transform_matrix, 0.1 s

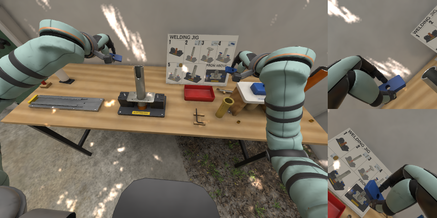R 559 -231 1091, 46 0 -89, 89 -1 46, 10, tips 13 23 104, 13 54 105, 5 38 52. L 566 247 1130, 47 1 -88, -88 0 -47, 11, tips 14 -22 105, 14 -53 105, 6 -38 53. Base. Head 5 45. Camera 144 10 1353, 61 6 -79, 8 -100 -1
right matrix: 0.004 0.888 0.459 0.559 1.000 -0.006 0.002 -0.231 0.004 0.459 -0.888 1.091; gripper: 0.010; thumb: 0.013 0.023 0.104; index: 0.013 0.054 0.105; middle: 0.005 0.038 0.052
left matrix: 0.001 -0.884 0.467 0.566 -1.000 0.002 0.005 0.247 -0.006 -0.467 -0.884 1.130; gripper: 0.011; thumb: 0.014 -0.022 0.105; index: 0.014 -0.053 0.105; middle: 0.006 -0.038 0.053
base: 0.000 0.000 0.000
head: 0.080 0.780

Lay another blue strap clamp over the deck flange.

right matrix: 0.004 0.888 0.460 0.558 1.000 -0.007 0.004 -0.231 0.007 0.460 -0.888 1.092; gripper: 0.000; thumb: 0.014 0.039 0.099; index: 0.015 0.040 0.101
left matrix: 0.001 -0.884 0.468 0.566 -1.000 0.003 0.007 0.247 -0.008 -0.468 -0.884 1.131; gripper: 0.000; thumb: 0.016 -0.038 0.100; index: 0.016 -0.038 0.100
base: 0.000 0.022 0.000
head: 0.078 0.783
